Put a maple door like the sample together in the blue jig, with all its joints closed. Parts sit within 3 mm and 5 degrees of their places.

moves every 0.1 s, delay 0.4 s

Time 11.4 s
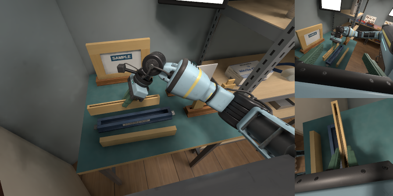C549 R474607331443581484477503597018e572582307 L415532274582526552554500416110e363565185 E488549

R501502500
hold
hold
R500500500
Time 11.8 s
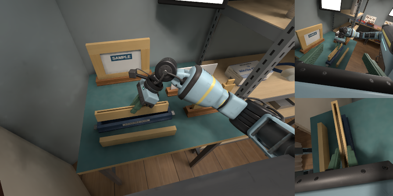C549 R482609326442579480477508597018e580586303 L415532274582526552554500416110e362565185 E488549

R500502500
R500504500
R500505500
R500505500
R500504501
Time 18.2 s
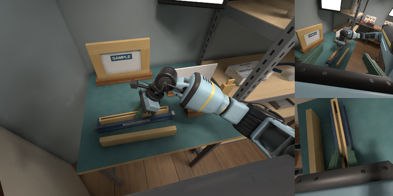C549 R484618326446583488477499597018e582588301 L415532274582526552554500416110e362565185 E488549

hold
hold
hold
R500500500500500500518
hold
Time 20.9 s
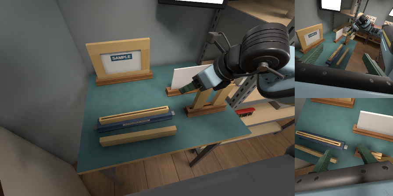C549 R536578332466584543579500562074e621566289 L415532274582526552554500416110e362565185 E488549

R509509505500506499500
R503504502
hold
hold
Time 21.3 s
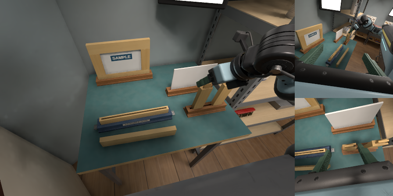C549 R553579337484584552596501528074e628563282 L415532274582526552554500416110e362565185 E488549

R500507502
R500514504
R499518505
R499519505
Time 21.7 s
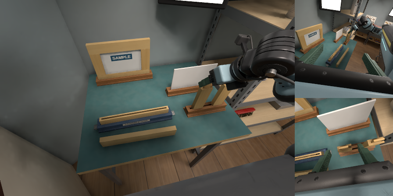C549 R556581338488584553597500523074e629563281 L415532274582526552554500416110e363565185 E488549

R499520505
R499520505
R499516504
R499511503
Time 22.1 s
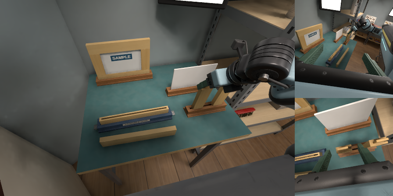C549 R556587339488584553597500523074e629565280 L415532274582526552554500416110e362565185 E488549

R500506502
hold
hold
R500500500500500500460
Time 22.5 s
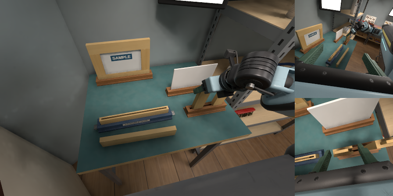C549 R555595341487584553597500523074e629568279 L415532274582526552554500416110e363565185 E488549

R500500500500500500460
R500500500500500500460
R500500500500500500460
R500500500500500500490
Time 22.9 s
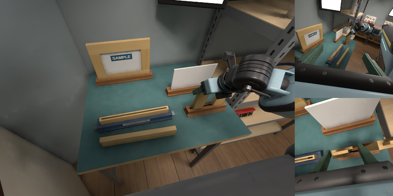C549 R555596342487584553597500523074e629568279 L415532274582526552554500416110e363565185 E488549

R500500500500500500490
R500499500500500500490
R500493500
R500486500
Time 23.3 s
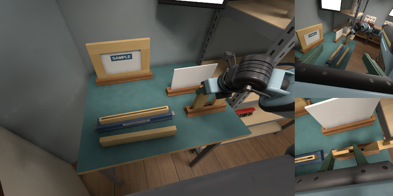C549 R555596342487584553597500523047e629568279 L415532274582526552554500416110e363565185 E488549

R500480499
R499477500
R500481500
R500487500e499493504
R500493500
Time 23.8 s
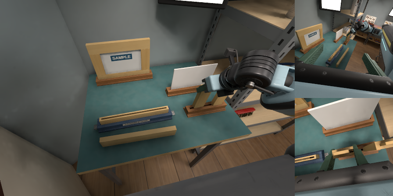C549 R555592342488584553597500523047e628568279 L415532274582526552554500416110e362565185 E488549

hold
R500500500
hold
R498499500
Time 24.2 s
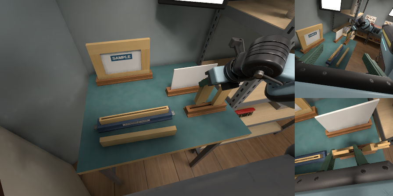C549 R555585342488584553597500523047e628565282 L415532274582526552554500416110e363565185 E488549

R490497499
R480495498
R467493498
R457490498
R451489497e457501538
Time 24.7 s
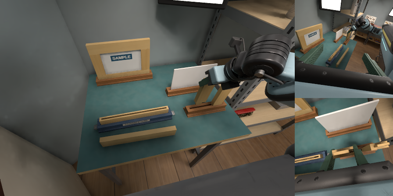C549 R555585342488584553597500523047e627565282 L415532274582526552554500416110e363565185 E488549

R450488497e460486536
R449488496e462475533
R449490496e462469529
R449492496e461467525
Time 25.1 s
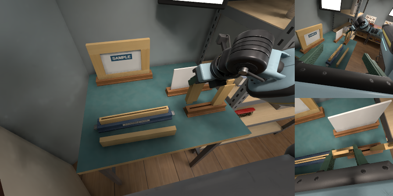C549 R541582341487584553597500523047e615569293 L415532274582526552554500416110e362565185 E488549

R448493495e459466521
R449495493e457470517
R449496491e455472513
R449499489e452481510
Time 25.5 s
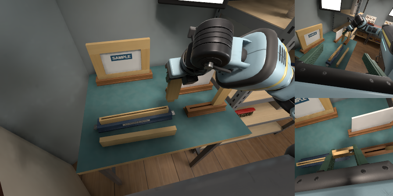C549 R520577339488584553597499523047e597560307 L415532274582526552554500416110e362565185 E488549

R449500488
R450503487e451491503
R450503486e451485499
R452506484501500500500e451491496
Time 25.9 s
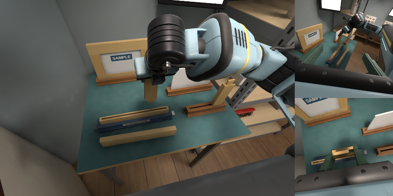C549 R497576336488584553597499523047e578547315 L415533274582526552554500416110e363565185 E488549

R453508483e454499494
R458510484
R466510486
R476510490
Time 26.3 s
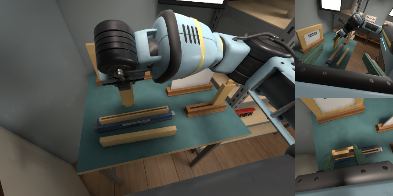C549 R475576330488584553597499523047e557541316 L415532274582526552554500416110e363565185 E488549

R486508494
R494505497
hold
hold
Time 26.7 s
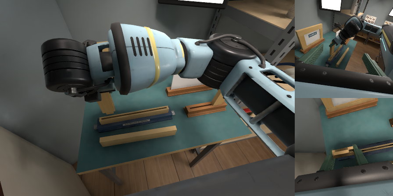C549 R459579323488584553597499523047e538542313 L415532274582526552554500416110e363565185 E488549

hold
R500501500
R500503500500499500500
R500505500
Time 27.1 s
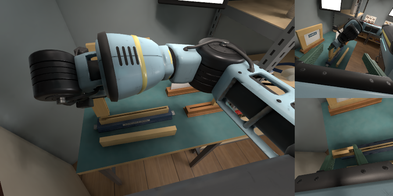C549 R454583321488584553597499523047e534543311 L415532274582526552554500416110e362565185 E488549

R500505500
R500505500
R500505500
R500505500
R499504499
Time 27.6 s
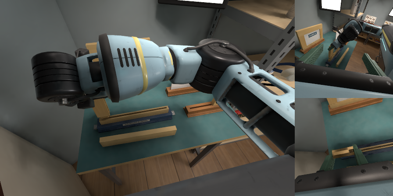C549 R454584321488584553597499524047e535544311 L415532274582526552554500416110e362565185 E488549

R497503499
R498504499
R499505500
R500505501
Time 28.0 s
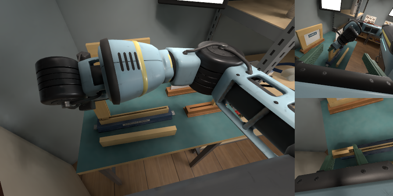C549 R454586321488584553597499524047e535545311 L415532274582526552554500416110e362565185 E488549

R500505501
R501505500
R501504500
R500504500
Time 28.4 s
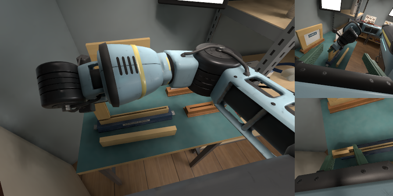C549 R453588321488584553597499524047e534546311 L415532274582526552554500416110e363565185 E488549

R500503500
R500503500
hold
hold
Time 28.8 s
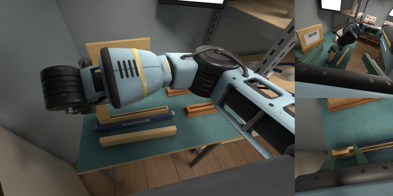C549 R453590321487584553597499524047e535547311 L415532274582526552554500416110e363565185 E488549

R500500500
hold
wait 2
R500500500500500500518
hold
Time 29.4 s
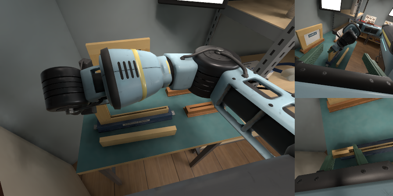C549 R453590321487584553597499524047e535547311 L415532274582526552554500416110e362565185 E488549

hold
hold
R500497499
R500489497
R501478494
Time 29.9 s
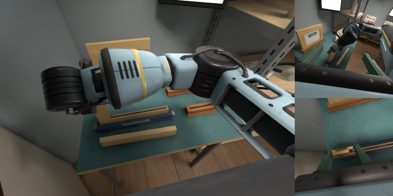C549 R453590321487584553597500524065e535547311 L415532274582526552554500416110e362565185 E488549

R503465490e500476500
R510458491500502500480e505460500
R523463496500506500500e517454501
R536473502500510500500e526456501
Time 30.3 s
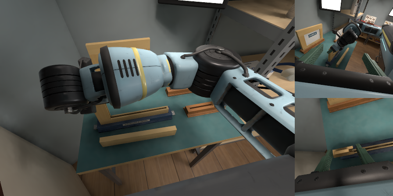C549 R453589320487584553597499524065e534546311 L415532274582526552554500416110e362565185 E488549

R547484508499513500500e534467503
R552493512499515500500e539476502
R554499514499516500500e542480501
R554503514499516499500e539484499
